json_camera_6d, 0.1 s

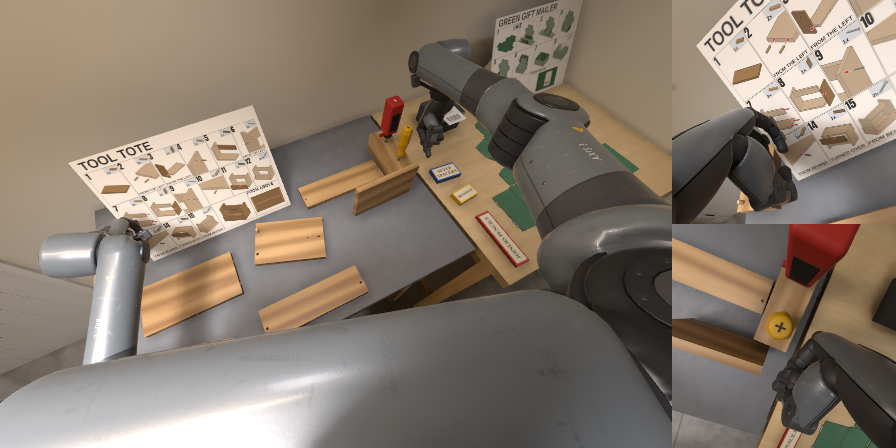R 265 -201 714, 12 99 7, -9 -6 99, 0, tips 23 44 80, 24 47 124, 6 44 75, -13 40 67. L -484 54 640, -1 45 89, 59 72 -36, 7, tips 17 -29 107, 25 -63 109, 6 -43 75, -13 -40 67. Base. Head -9 62. Camera 698, 0 -46 -89
{"right": {"position": [0.265, -0.201, 0.714], "rotation": [-0.989, 0.126, -0.081, -0.089, -0.061, 0.994], "gripper": 0.000, "thumb": [0.023, 0.044, 0.080], "index": [0.024, 0.047, 0.124], "middle": [0.006, 0.044, 0.075], "ring": [-0.013, 0.040, 0.067]}, "left": {"position": [-0.484, 0.054, 0.640], "rotation": [0.807, -0.521, 0.277, 0.590, 0.724, -0.358], "gripper": 0.007, "thumb": [0.017, -0.029, 0.107], "index": [0.025, -0.063, 0.109], "middle": [0.006, -0.043, 0.075], "ring": [-0.013, -0.040, 0.067]}, "base": [0.000, 0.000, 0.000], "head": [-0.159, 1.089]}

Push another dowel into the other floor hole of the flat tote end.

{"right": {"position": [0.265, -0.201, 0.714], "rotation": [-0.989, 0.126, -0.081, -0.089, -0.061, 0.994], "gripper": 0.000, "thumb": [0.024, 0.044, 0.080], "index": [0.024, 0.047, 0.124], "middle": [0.006, 0.044, 0.075], "ring": [-0.013, 0.040, 0.067]}, "left": {"position": [-0.534, 0.068, 0.639], "rotation": [0.711, -0.618, 0.335, 0.703, 0.641, -0.308], "gripper": 0.007, "thumb": [0.018, -0.029, 0.107], "index": [0.026, -0.063, 0.109], "middle": [0.006, -0.043, 0.075], "ring": [-0.013, -0.040, 0.067]}, "base": [0.000, 0.000, 0.000], "head": [-0.159, 1.089]}
